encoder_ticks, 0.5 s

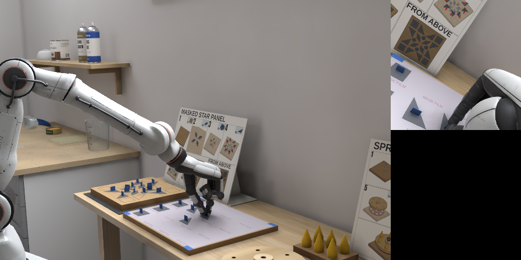R joints 39 8 115 26 19 -44, 570 -336 39, 10 -5 -99, 89 -44 11, 0, tips 21 58 176, 23 76 178, 9 62 103, -14 57 92, -30 56 82. Torso joints 411. Base. Camera -714 -1311 563, 78 61 -17, 61 -79 -3
2488,2141,3352,2348,2270,1546,0,21,58,176,23,76,178,9,62,103,-14,57,92,-30,56,82,411,0,0,2048

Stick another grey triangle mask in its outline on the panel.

2491,2135,3349,2361,2279,1525,0,22,66,174,24,67,175,9,62,94,-14,58,84,-30,58,76,411,0,0,2048
